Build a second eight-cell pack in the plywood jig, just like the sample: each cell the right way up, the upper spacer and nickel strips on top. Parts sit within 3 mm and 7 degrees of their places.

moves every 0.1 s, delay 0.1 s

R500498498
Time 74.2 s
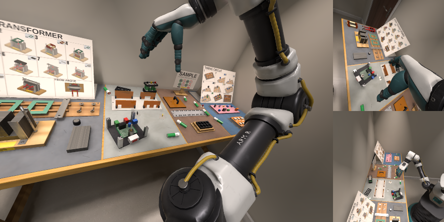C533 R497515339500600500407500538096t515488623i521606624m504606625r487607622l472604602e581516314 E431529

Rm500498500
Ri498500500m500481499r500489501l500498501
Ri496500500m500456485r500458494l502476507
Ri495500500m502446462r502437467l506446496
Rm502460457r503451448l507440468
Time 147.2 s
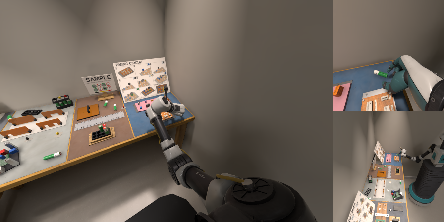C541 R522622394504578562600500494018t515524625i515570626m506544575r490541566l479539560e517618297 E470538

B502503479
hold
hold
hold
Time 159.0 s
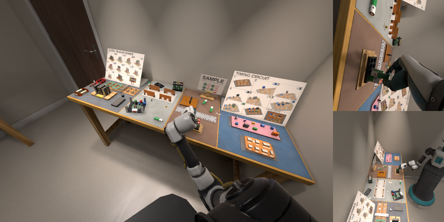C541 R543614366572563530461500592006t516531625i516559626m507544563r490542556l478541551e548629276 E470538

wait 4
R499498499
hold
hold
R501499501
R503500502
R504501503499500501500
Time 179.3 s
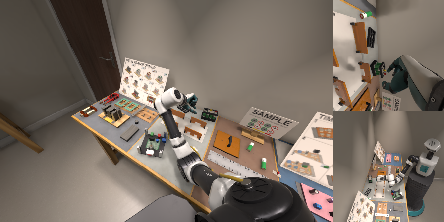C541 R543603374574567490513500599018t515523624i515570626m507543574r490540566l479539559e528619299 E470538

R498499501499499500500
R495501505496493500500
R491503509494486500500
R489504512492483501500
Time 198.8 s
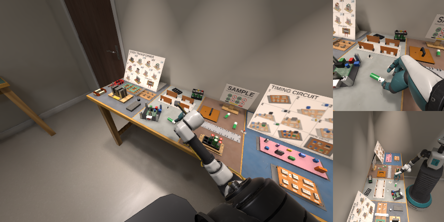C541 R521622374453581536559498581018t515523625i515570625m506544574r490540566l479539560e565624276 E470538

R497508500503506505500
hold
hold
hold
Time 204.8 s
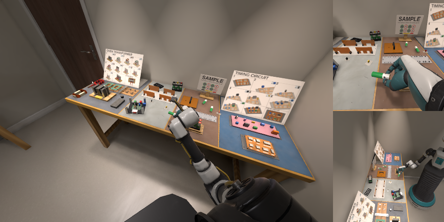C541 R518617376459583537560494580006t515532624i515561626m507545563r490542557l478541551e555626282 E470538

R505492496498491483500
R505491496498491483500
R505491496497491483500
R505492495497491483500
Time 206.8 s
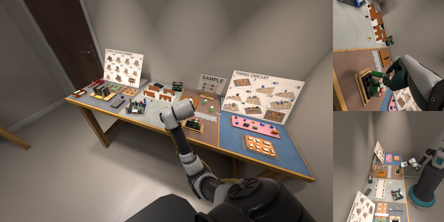C541 R533605369551583524479485597006t516532624i515561626m507545563r490542557l478541551e538626288 E470538

R507499494498491484500
R507502494498491484500
R508510496498493486500
R508518498498494490500
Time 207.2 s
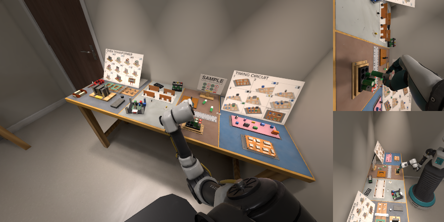C541 R537605367565570529464495593006t516532624i515561626m507545563r490542557l478541551e538628284 E470538

R507522500499497494500
R505520500
R502512500
hold
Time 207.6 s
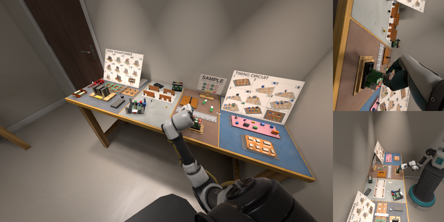C541 R540613367571563531459501591006t516532624i515561626m507545563r490542557l478541551e544630277 E470538

hold
hold
R503500501500500501500
R506502502500500502500t499508498i501491497
R505503502500500502500
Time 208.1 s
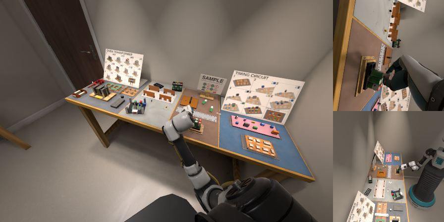C541 R541615368570564531459500591006t516532624i515561626m507545563r490542557l478541551e546629277 E470538

R502503501
R499502499
R499502499
R499502499
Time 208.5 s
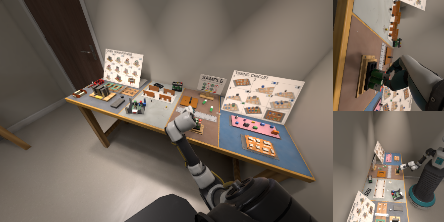C541 R542617369569565531459499591006t515532625i515560626m507545563r490542557l478541551e550629277 E470538

R500503499
R500503499
R500503499
R499501499
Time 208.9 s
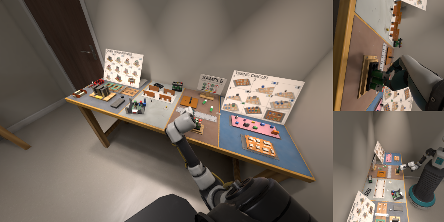C541 R542618369569565531459500591006t515532625i515560626m507545563r490542557l478541551e550629276 E470538

hold
hold
hold
R500501499
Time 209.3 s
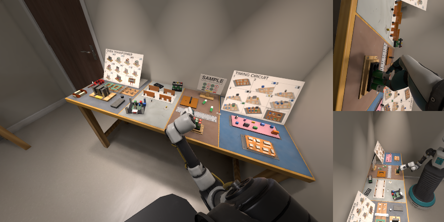C541 R542619369569565531459499591006t515532625i515560626m507545563r490542557l478541551e550629275 E470538

R500504499t501509498
R500507499t502510497
R499506499t501507498i501494498
R499503499t500502499i500498499
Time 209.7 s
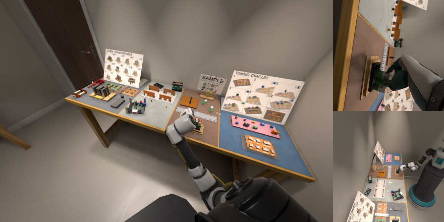C541 R542621369569565531459499591006t516532625i516560626m507545563r490542557l478541551e551630274 E470538

Rt499499500i500501500
R500499499t499497500i499503500
Rt499495500i499505500
Rt500494500i500508500m500498503r500500503l500499502
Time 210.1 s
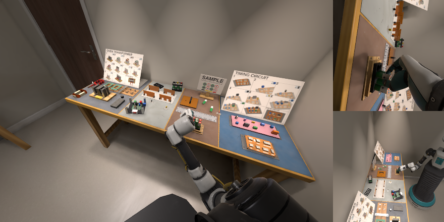C541 R542622369569565531459499591009t515529625i515562625m507545563r490542557l478541551e551630273 E470538

Rt500496500i500508500m500499504r500499504l501498506
Rt500499500i500505500m500499508
Rt500501500i499500500r501497504l500500502
Ri500498500m499500506r500498504l500500502
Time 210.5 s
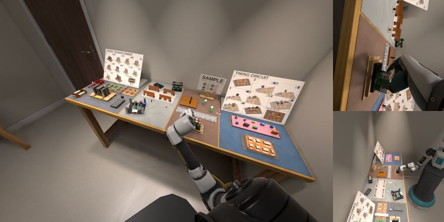C541 R542622369569565531459499591017t515525625i515570625m507544568r490542561l479539556e551630273 E470538

Rm499500502r500499503
Rm500500502r500500502l501499502
Rl500500502
Rr500501501l500500501
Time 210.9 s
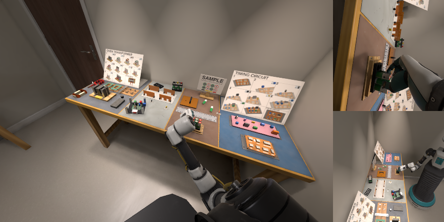C541 R542622369569565531459499591015t515525625i515569625m506543573r490539565l479539559e551630273 E470538

R500491500501501501500r500501501
R501479501501502502500
R505473503501505505500
R509477507502510509500
R512485510502514512500t500498500i500502500
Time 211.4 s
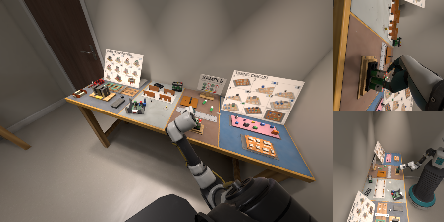C541 R543616369568567530462497593015t515525625i515568625m507543574r490540566l478539559e552628278 E470538

R513489511503515513500
R513492510504515513500
R513494510504515512500
R512495510504516512500
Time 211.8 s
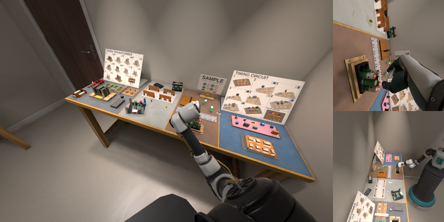C541 R549612374559579518486487598018t515524625i515570625m507543574r490540566l478539559e559622288 E470538

R512496510504516512500
R512497509505516511500
R513497509505516511500
R512497509505516510500
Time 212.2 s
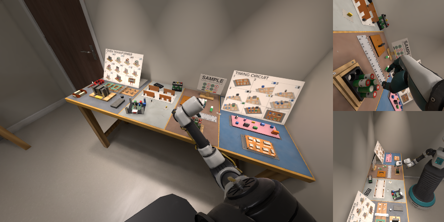C541 R553612378549586512508482598018t515523625i515570625m507543574r490540566l478539559e563618292 E470538

R512497509505516510500
R512497508506516510500
R512497508506516510500
R512497508506516509500
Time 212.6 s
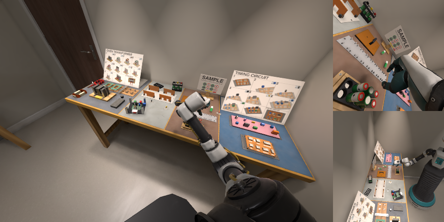C541 R558612382538592508533478592018t515523625i515570625m507543574r490540566l478539559e566614296 E470538

R512497508507516509500
R512498508507516509500
R512498508507517509500
R512498508507517508500
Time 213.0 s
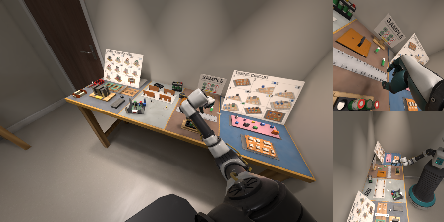C541 R563612386527596509556476579018t515523625i515570625m507543574r490540566l478539559e567611299 E470538

R512497508507517507500
R511497507507516507500
R511497507508516507500
R511498507508517507500
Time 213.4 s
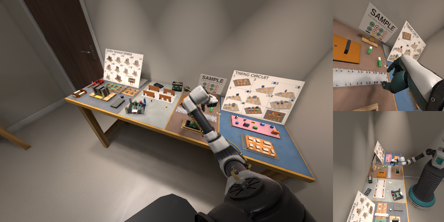C541 R568612390518597514578477558018t515523625i515570625m507543574r490540566l478539559e567608303 E470538

R511498507508518507500
R511498507508517506500
R511498506508517506500
R511499506508517506500
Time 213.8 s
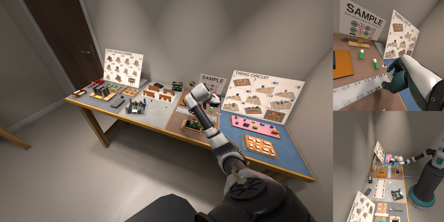C541 R572611393513597520590480538018t515523625i515570625m507543574r490540566l478539559e565607306 E470538

R510498507509517505500
R510499507509517505500
R510499507509517505500
R510500506508517504500
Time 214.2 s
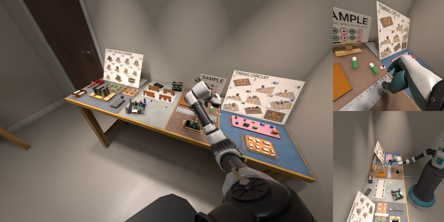C541 R576612397512595529598484512018t515523625i515570625m507543574r490540566l478539559e563605309 E470538

R510501506508518504500
R510503507509518504500
R510504507509517504500
R510507507509517503500
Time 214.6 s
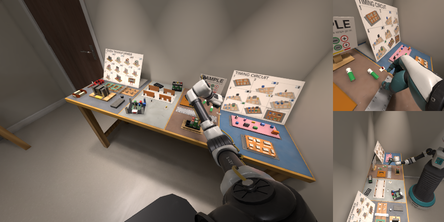C541 R582613401514591538598492482018t515523625i515570625m507543574r490540566l478539559e558602313 E470538

R510511508509518503500
R508518507508515502500
R506525506506510501500
R504524503503506501500
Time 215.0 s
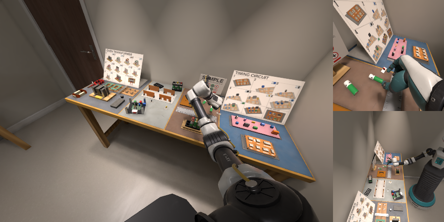C541 R585618404520588544592498462018t515523625i515570625m507543574r490540566l478539559e555601316 E470538

R502512501
hold
hold
hold
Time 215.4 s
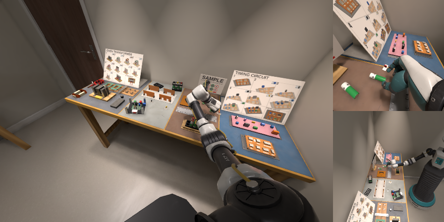C541 R587625406521587545590500457018t515523625i515570625m507543574r490540566l478539559e553601316 E470538

hold
R500498498
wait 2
R501507500
R503516503501501500500
R503519504
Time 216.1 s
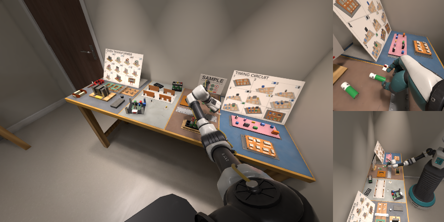C541 R587626406521587545590500457018t515523625i515570625m507543574r490540566l478539559e553601316 E470538

R502516504
R502512503
R501508502
R501503500500500499500
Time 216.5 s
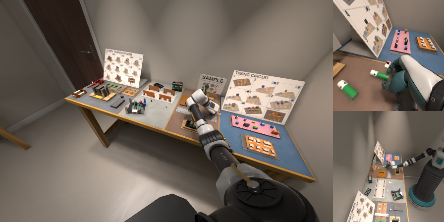C541 R588634408522587545590501456018t515523625i515570625m507543574r490540566l478539559e550600317 E470538

hold
hold
Rt500506500i500495500
hold
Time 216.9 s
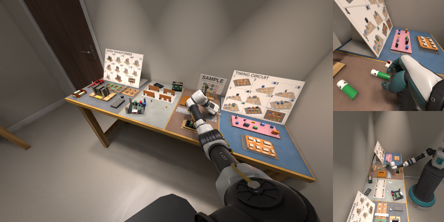C541 R588635408522586545590500456018t515523625i515570625m507543574r490540566l478539559e550600317 E470538

Rt500507500i500495500
Rt499506500i500495500
Rt499505499i500495500
Rt499506499i500495500
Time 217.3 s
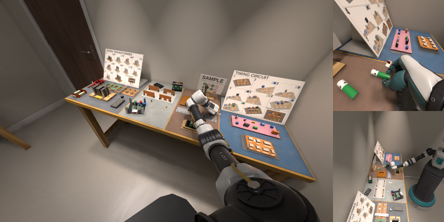C541 R588635408522586545590500456007t516531625i515563626m507543574r490540566l478539559e550600317 E470538

Rt499504500i501495500
Rt499506498i501494498
Rt500512496i502488496m500500497r500500497l501500498
Rt501518493i503483493
